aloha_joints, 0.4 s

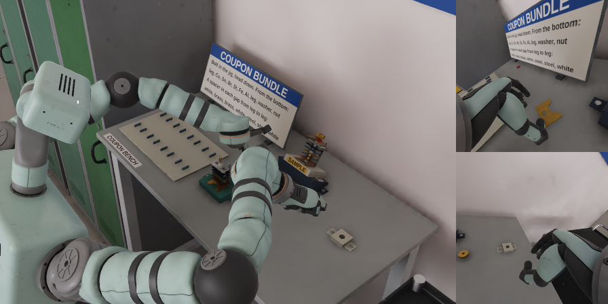R joints 149 92 -120 120 -131 84 -89, 571 -309 156, 29 24 -93, 65 -76 0, 10, tips 14 23 90, 14 56 92, 5 36 62. L joints 128 20 -119 59 -116 92 -64, 704 50 32, 34 -11 -94, -29 -96 0, 33, tips 13 -8 93, 12 -71 93, 6 -36 62. Torso joints 120. Base. Camera -45 -854 937, 48 63 -61, 80 -60 0
[2.234, 0.357, -2.073, 1.025, -2.026, 1.608, -1.125, 0.41, 0.013, -0.008, 0.093, 0.012, -0.071, 0.093, 0.006, -0.036, 0.062, 2.596, 1.597, -2.102, 2.088, -2.291, 1.464, -1.552, 0.13, 0.014, 0.023, 0.090, 0.014, 0.056, 0.092, 0.005, 0.036, 0.062, 0.120, 0.000, 0.000, 0.000]

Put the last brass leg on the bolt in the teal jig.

[2.224, 0.347, -2.074, 1.006, -2.026, 1.605, -1.131, 0.42, 0.013, -0.008, 0.093, 0.013, -0.071, 0.094, 0.006, -0.036, 0.062, 2.595, 1.597, -2.102, 2.087, -2.291, 1.463, -1.552, 0.13, 0.014, 0.022, 0.090, 0.014, 0.056, 0.091, 0.005, 0.036, 0.063, 0.120, 0.000, 0.000, 0.000]
